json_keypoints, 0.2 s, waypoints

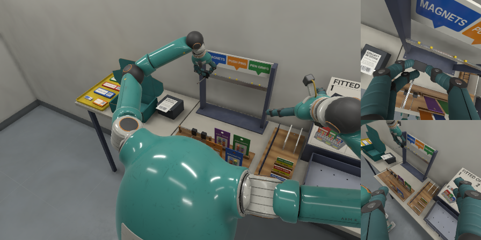R 270 -240 507, 72 44 -54, 64 -73 24, 126, tips 0 -75 146, 12 74 147, -12 74 147. L 598 202 315, 45 0 -89, 27 -95 14, 14, tips 0 16 145, 12 -20 147, -12 -10 144. Base. Camera -371 -276 983, 61 42 -67, 51 -86 -7
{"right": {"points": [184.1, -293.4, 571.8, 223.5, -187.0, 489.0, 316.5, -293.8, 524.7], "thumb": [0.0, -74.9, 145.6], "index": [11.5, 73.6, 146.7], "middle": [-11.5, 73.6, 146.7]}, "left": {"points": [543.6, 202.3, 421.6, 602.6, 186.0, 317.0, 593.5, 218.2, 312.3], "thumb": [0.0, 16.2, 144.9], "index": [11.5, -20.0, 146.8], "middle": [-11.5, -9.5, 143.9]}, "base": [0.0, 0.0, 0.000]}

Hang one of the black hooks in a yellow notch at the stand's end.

{"right": {"points": [184.1, -293.3, 571.8, 223.4, -186.8, 489.1, 316.5, -293.6, 524.8]}, "left": {"points": [579.1, 200.9, 422.4, 636.7, 190.7, 317.2, 631.2, 210.2, 314.2], "thumb": [0.0, 7.4, 141.9], "index": [11.5, -7.8, 142.8], "middle": [-11.5, -9.2, 143.8]}}
